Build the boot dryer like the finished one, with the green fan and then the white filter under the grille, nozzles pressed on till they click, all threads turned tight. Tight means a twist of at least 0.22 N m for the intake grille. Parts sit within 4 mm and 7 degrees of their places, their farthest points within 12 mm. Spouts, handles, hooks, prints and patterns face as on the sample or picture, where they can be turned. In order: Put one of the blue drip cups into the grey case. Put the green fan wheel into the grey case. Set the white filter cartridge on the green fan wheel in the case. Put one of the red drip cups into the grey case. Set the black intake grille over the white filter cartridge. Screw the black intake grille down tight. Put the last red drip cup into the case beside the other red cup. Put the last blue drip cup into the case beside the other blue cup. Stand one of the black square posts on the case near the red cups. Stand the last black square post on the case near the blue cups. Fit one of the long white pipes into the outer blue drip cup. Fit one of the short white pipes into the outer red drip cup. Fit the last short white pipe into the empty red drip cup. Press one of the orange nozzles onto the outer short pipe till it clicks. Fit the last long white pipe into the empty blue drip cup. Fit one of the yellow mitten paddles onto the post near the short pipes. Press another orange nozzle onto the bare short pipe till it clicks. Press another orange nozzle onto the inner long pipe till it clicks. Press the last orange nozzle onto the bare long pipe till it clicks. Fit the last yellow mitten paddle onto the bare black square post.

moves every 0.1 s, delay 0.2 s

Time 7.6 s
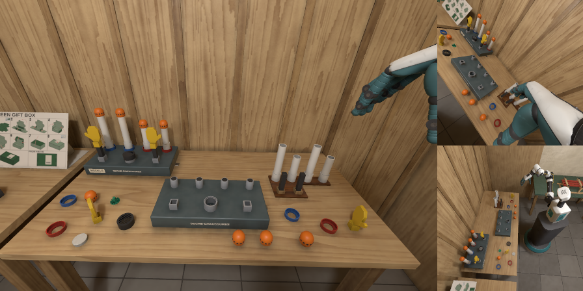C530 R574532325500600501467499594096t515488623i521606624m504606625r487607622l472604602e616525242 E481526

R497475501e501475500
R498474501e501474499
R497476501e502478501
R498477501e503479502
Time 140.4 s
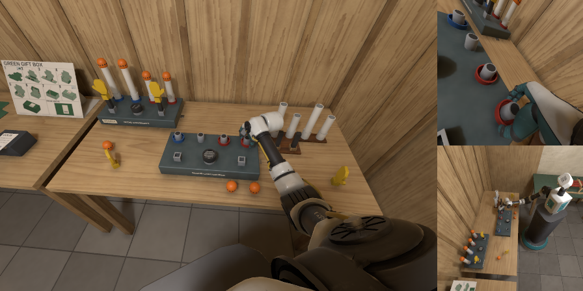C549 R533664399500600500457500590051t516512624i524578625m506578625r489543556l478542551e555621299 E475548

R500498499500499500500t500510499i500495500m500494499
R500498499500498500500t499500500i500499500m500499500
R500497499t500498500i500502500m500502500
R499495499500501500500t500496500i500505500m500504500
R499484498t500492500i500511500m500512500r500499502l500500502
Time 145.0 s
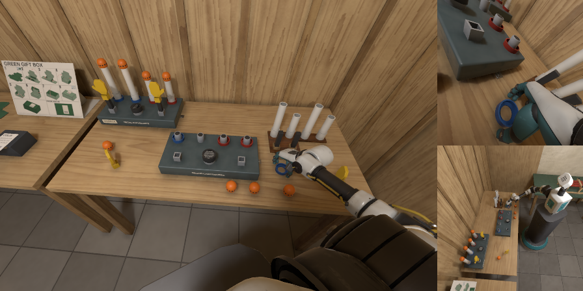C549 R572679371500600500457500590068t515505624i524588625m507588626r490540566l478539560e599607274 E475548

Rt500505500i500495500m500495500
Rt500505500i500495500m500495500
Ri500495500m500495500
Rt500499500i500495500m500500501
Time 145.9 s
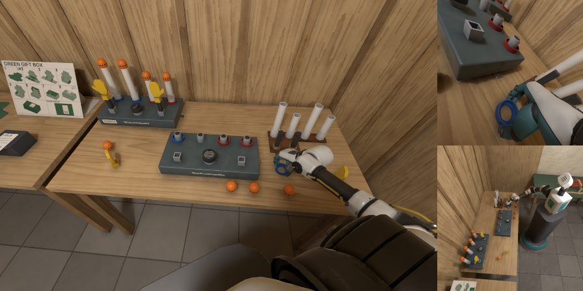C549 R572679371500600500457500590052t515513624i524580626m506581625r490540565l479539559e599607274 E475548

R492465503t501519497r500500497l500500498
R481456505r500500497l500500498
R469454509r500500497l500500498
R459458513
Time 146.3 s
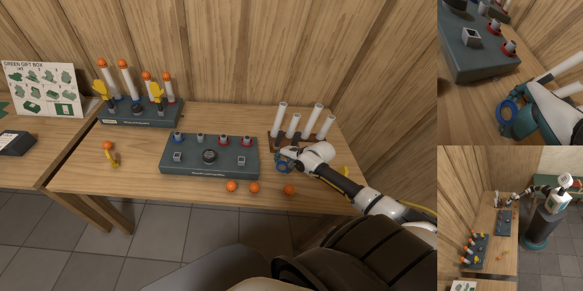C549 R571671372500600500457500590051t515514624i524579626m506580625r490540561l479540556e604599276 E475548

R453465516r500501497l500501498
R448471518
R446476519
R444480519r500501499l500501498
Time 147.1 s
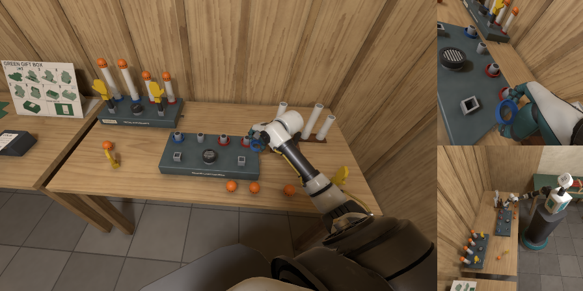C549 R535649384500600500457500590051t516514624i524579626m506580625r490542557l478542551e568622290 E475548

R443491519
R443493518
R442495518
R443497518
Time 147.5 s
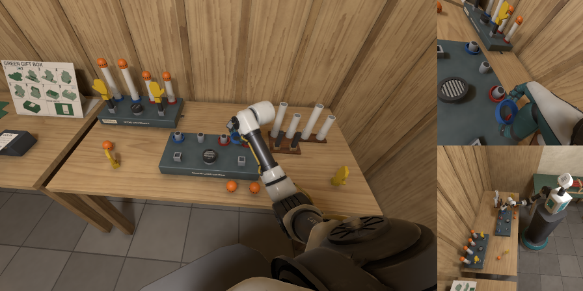C549 R514646391500600499457501590051t516514624i524579626m506580625r490542556l478542551e540624298 E475548

R444499518
R447502517
R454504515
R463506512
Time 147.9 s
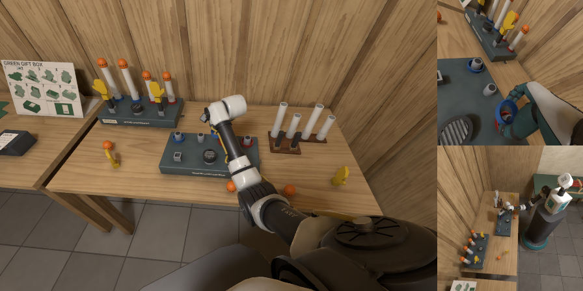C549 R493646398500600499457501590051t516514624i524579626m506580625r490542556l478542551e520617304 E475548

R474507508
R484507504
R492505501
R497503500
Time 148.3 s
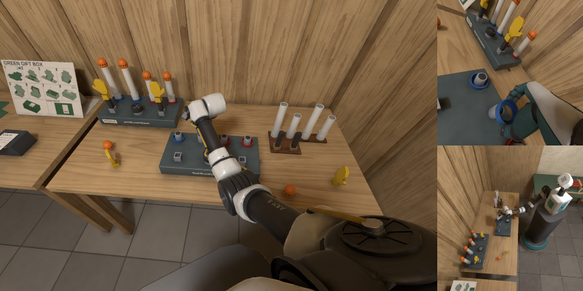C549 R480649403500600499457501590051t516514624i524579626m506580625r490542556l478542551e512611306 E475548

hold
hold
hold
hold
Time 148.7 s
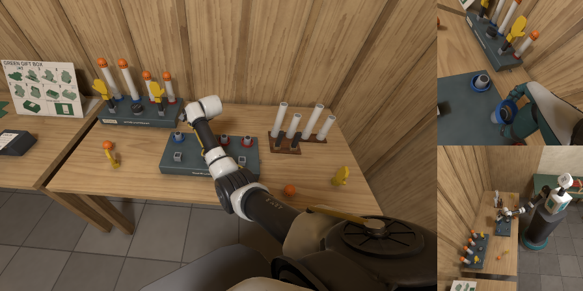C549 R479650404500600500457500590051t516514624i524579626m506580625r490542556l478542551e512611306 E475548

hold
R500498498
R501498497
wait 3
R499503498
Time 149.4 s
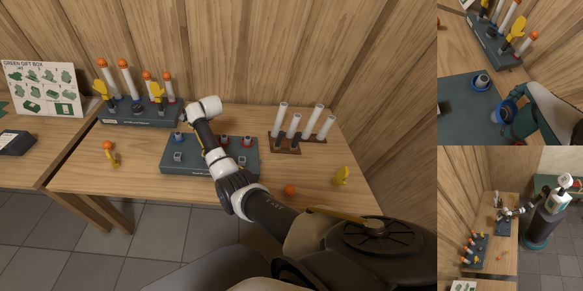C549 R479650403500600500457500590051t516514624i524579626m506580625r490542556l478542551e512612306 E475548

R499508498
R499514498
R500516499
R500518499
R500518498
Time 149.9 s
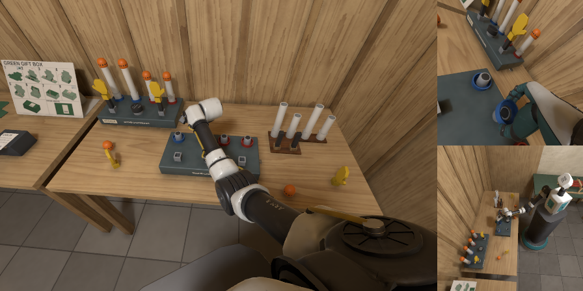C549 R479654403500600500457500590051t516514624i524579626m506580625r490542556l478542551e512612306 E475548

R499516498
R499513498
R499509499t500519497r500501500
R500505499
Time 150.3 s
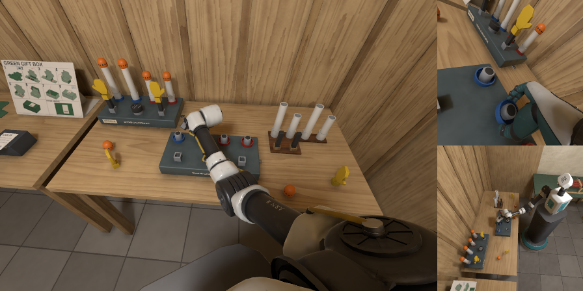C549 R479661403500600500457500590051t516514624i524579626m506580625r490542556l478542551e512612305 E475548

R500501499
R500499499
hold
hold
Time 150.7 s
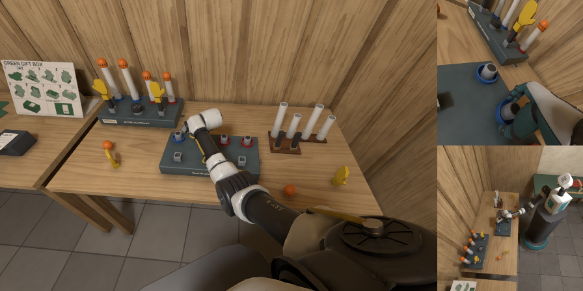C549 R479664403500600500457500590051t515514624i524579626m506580625r490543556l478542551e512612305 E475548

R500499499500499500500t500515498i500493499m500493499
R500499499500498500500t500505500i500497500m500497500
R500498498500499500500t500499500i500501500m500501500
R499496498500501500500t500497500i499503500m500503500
R499488498t500495500i500505500m500505500
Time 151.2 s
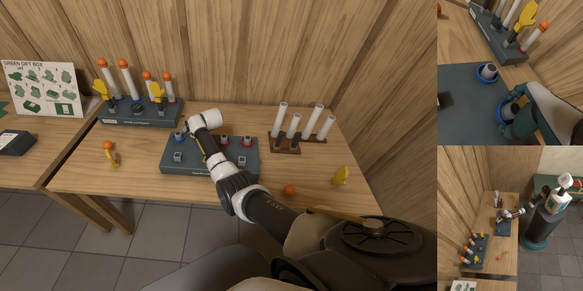C549 R479664403500600500456500590053t515512624i524580626m506581626r490543556l478542551e513612306 E475548

R499476499t500493500i500508500m500507500r500498503l501498502
R500464499t500495500i500506500m500505500r500497504l501497503
R500459499t500498500i500503500m500502500r500499505l500499504
R499461499r500499503l500499503
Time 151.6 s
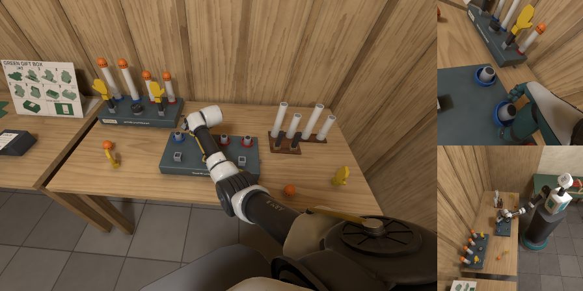C549 R479657403500600500457500590066t515506624i524588626m506588626r490541559l479540553e512612305 E475548

R499467499i500499500r500500502
R499480498r500500502l501500502
Rr500500502l501500502
Rr500500502
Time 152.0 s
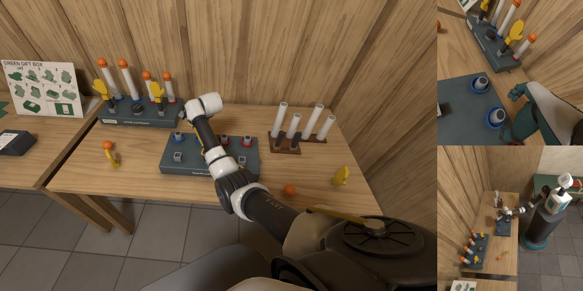C549 R479645403500600500457500590066t515506624i524587626m506588626r490540562l478539556e512611307 E475548

R500498499r500500502l500500502
Rr500500502
Ri499501500m500499499
Rt500496500i498506500m499488496
Rt500489500i495512500m498466479
Rt500484499i493515498m499461462r500500501
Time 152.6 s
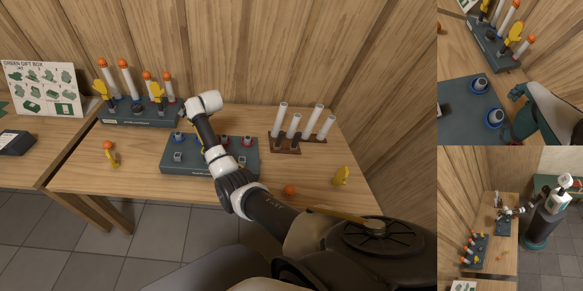C549 R479645403500600500457500590066t515506624i523588626m506587625r490540565l478539559e512611307 E475548

Rt500486499i493512498m501471459l501500501
hold
hold
Rm500499494
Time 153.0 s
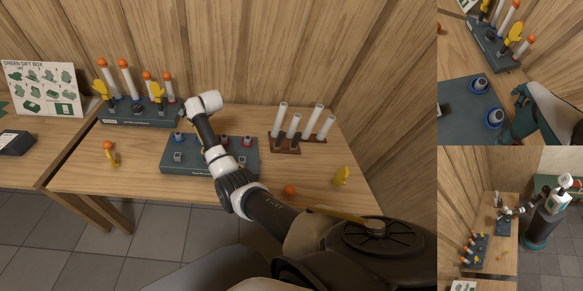C549 R479645403500600500457500590070t515490623i516605624m506545584r490540566l479539559e512611307 E475548

Rm500500495
R501498499t500508502i500492502
R511498499500502500500t500518502i500483502
R524498499501505500500i500484501
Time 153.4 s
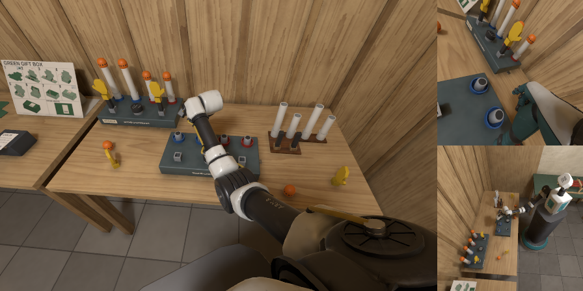C549 R479645403500600500457500590071t515488623i515606624m506543575r490541566l479539560e512611307 E475548

R540498498501507500500t500512500i500489500
R551498498500508500500t500510500i500489500
R558497498500509500500t500512500i500488500
R559497498500510500500t500512500i500489500
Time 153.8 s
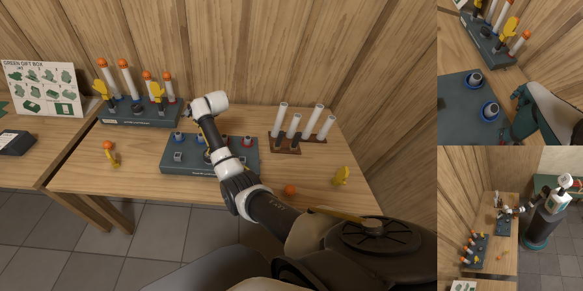C549 R489645403500600501463499593043t515507625i515587625m506543574r490541566l479539560e520615306 E475548

R558497498501510500500t500501500i500498500
R558496498501510500500t501507499i501493499m500500499r500500498l500500499
R559496498500510500500t500502500i500497500m500501500r500499500l499500500
R559496498500510500500t500503500l500500501
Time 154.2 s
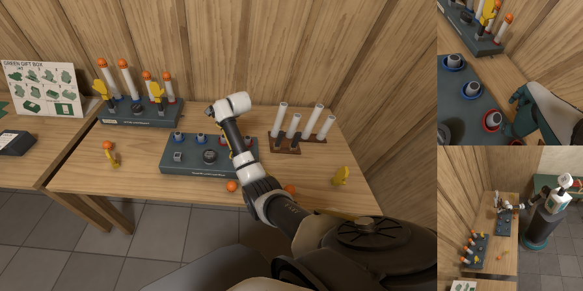C549 R511644403500600501475499597028t515516625i515577626m506543574r490541566l479539560e536619304 E475548

R559497499500510500500t500504499i500495499r500500501l501500500
R559497499501510500500t500501500i500499500m500500501l501500500
R559497499501510500500i500501500
R559497498501510499500
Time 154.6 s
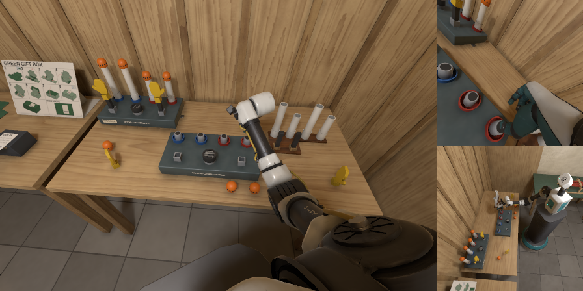C549 R534644403500600501488499599021t515521624i515571625m506544574r490540566l479539560e554619303 E475548

R558498498500510499500
R556500498500510500500
R549501498501508500500
R542502498501507500500
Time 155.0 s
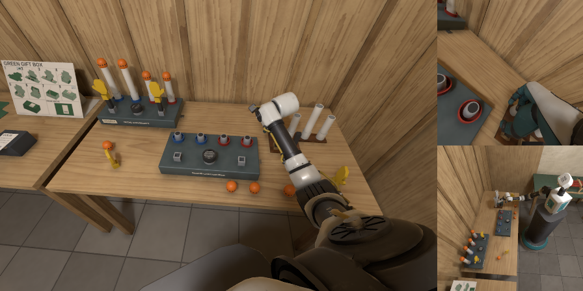C549 R556643403500600502501498600023t515521624i515573625m506543574r490540566l479539560e570614300 E475548

R531502498500505500500
R521503499500504500500
R511502499
R504501499
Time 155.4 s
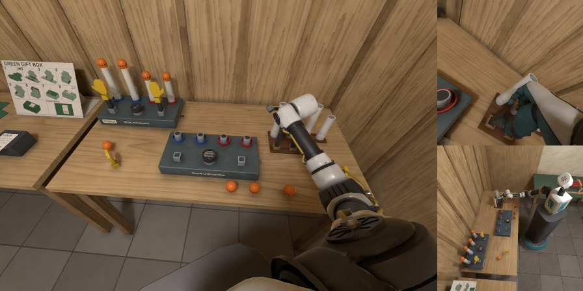C549 R571645403500600502509498600023t515521624i515574625m506544574r490540566l479539560e579610298 E475548

hold
hold
hold
R498508499
R497517500
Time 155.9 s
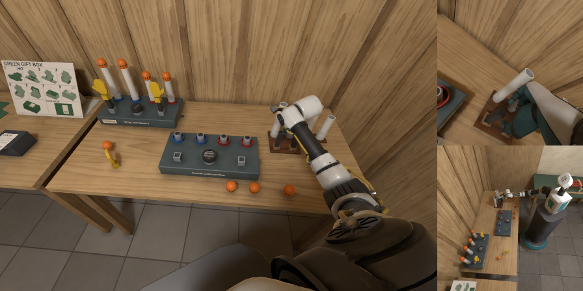C549 R573646403500600503511497599023t515521624i515574625m506544574r490540566l479539560e580610298 E475548

R497524499
R499522500
R499519499
R499514499
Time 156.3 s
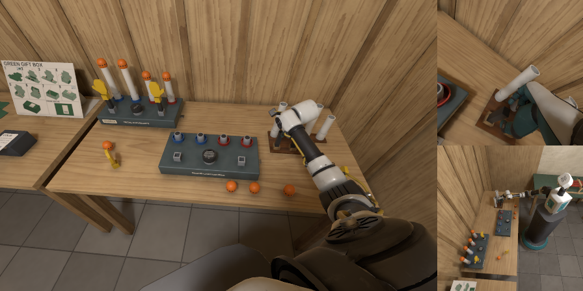C549 R572652403500600503511497599023t515521624i515574625m506544574r490540566l479539560e577613297 E475548

R499506499
hold
hold
hold
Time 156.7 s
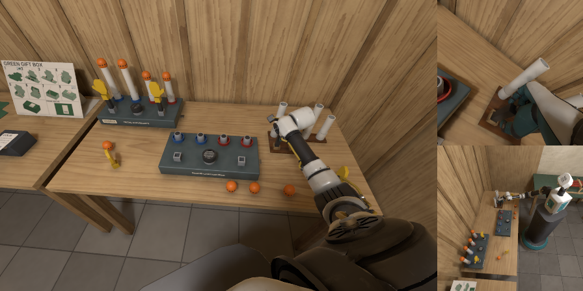C549 R572658403500600503511497599023t515521624i515574625m506544574r490540566l479539560e575614297 E475548

hold
Rt500505500i500496500
hold
Rt500505500i500495500
Rt500505500i500495500
Rt500504500i500495500
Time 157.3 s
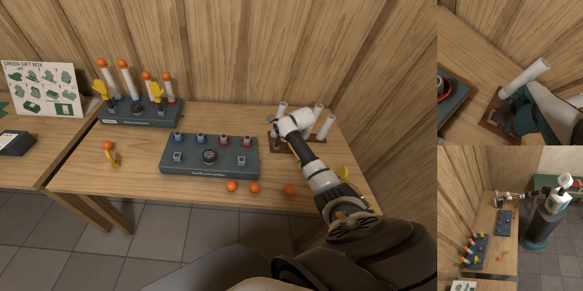C549 R572658403500600503510497599016t515525624i516570625m506543574r490540566l479539560e575614297 E475548

Rt500504500i500495500
Rt500504500i500495500
Rt500504500i500495500
Rt499505500i500495500
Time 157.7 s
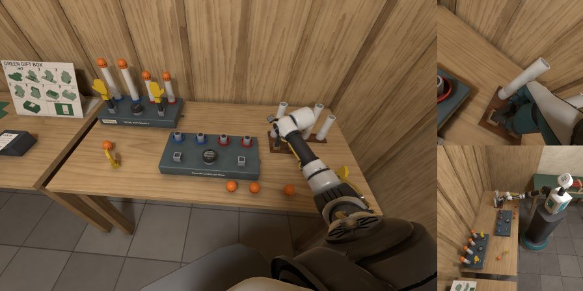C549 R572658403500600503510497599009t516530625i516564626m506543574r490540566l479539560e575614297 E475548

Rt500505498i500494498
Rt501516494i502484494m500500497r500500497l500500498
Rt503525489i505475489l500500497
R499496499t503528489i505474489m500500497r500500497l501500497
R499484498m500500497r500500497l501501497
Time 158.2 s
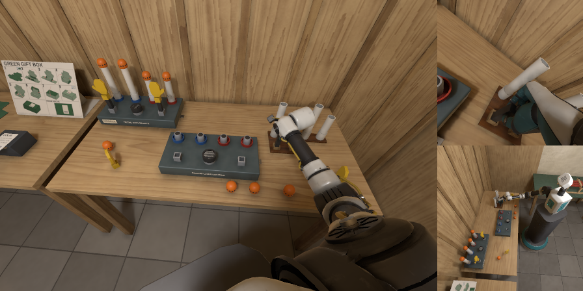C549 R572658403500600503511497599005t515532624i515561625m506544573r490540565l479539559e575614297 E475548

R499471498i505474488m500500497r500500497
R495468495m500500497r500500497l500500498
R488473491m500500497r500500497l500500498
R474477481
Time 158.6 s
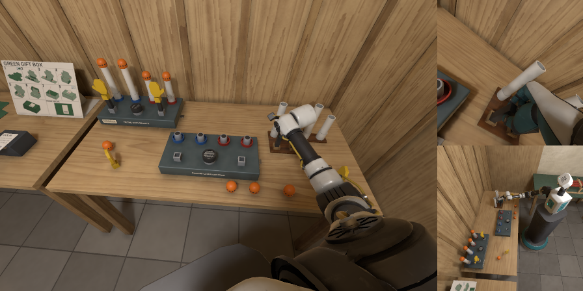C549 R572652403500600503511497599005t515532624i516561625m506544569r490540561l479540555e578612297 E475548

R461475473i504474489m500500497r500501497l500501498
R452475466
R448477464m500500497l500501498
R448480463
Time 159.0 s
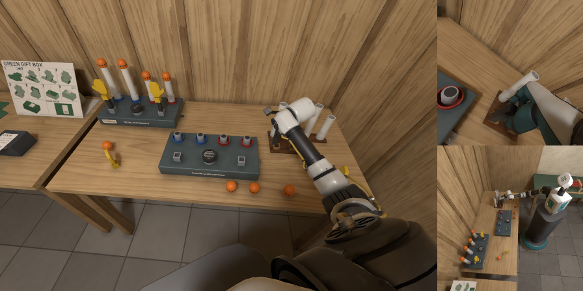C549 R562643396500600503511497599005t515532624i517561625m506544566r490540558l479540553e578615293 E475548

R448483464t505527489m500501498r499501499l500501499
R450485465
R453487468
R460490472r500502499
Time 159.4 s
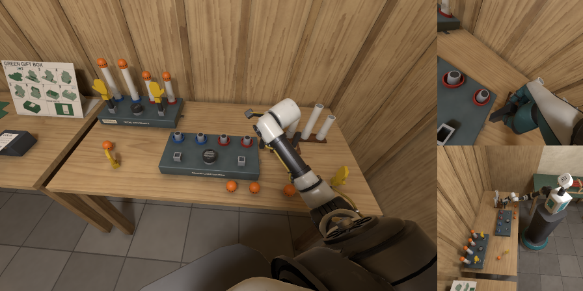C549 R543636382500600503511497599005t515533624i518561625m506545563r490541556l478541551e566624289 E475548

R467493478
R476496483
R482498487
R488500491
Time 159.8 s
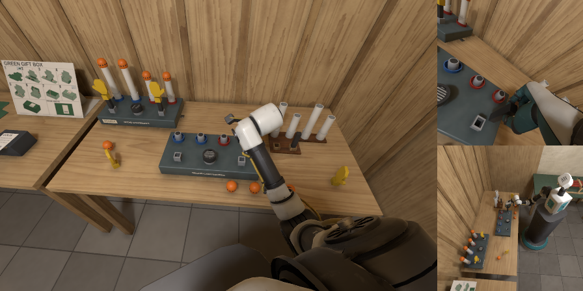C549 R529633373500600503511497599005t515533624i518561625m506545563r490543556l478542551e549630285 E475548

R492500494
R496500497
Rt506527489
hold
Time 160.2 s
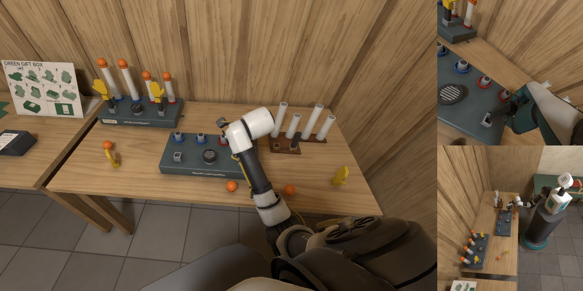C549 R525633370500600503511497599005t515533624i518561625m506545563r490543556l478542551e543632283 E475548

R499498499
hold
hold
hold
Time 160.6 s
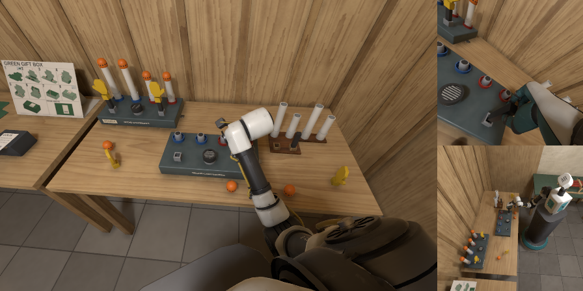C549 R525633370500600503510497599005t517533624i518561625m506545563r490543556l478542551e543632283 E475548

hold
R498499499
hold
hold
hold
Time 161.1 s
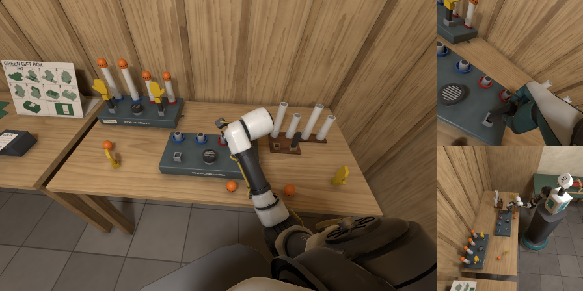C549 R525633370500600503510497599005t517533624i518561625m506545563r490543556l478542551e543632282 E475548

R500506499501500497500
R500512499502500495500
R499514498502500495500
R498510499
R499507499
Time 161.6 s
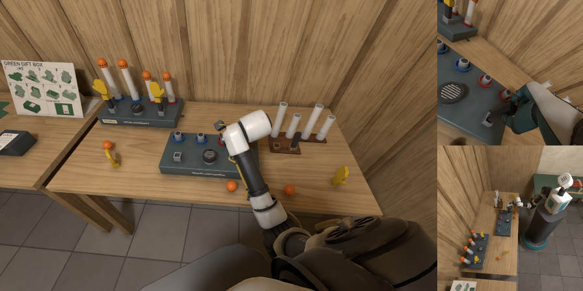C549 R525637370504600504510496599005t517533624i518561625m506545563r490543556l478542551e540633279 E475548

R499506499
R500504499
hold
hold
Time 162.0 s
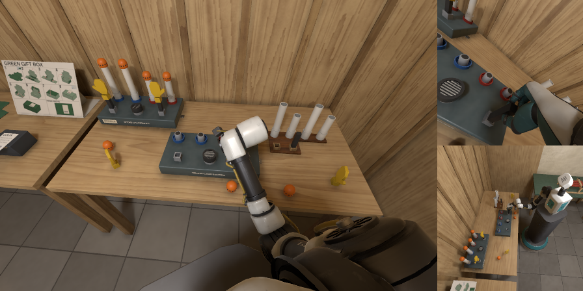C549 R525639370505600505510494599005t517533624i518561625m506545563r490543556l478542551e540634278 E475548

hold
R499506499
R499511499
R499515499
R499516499
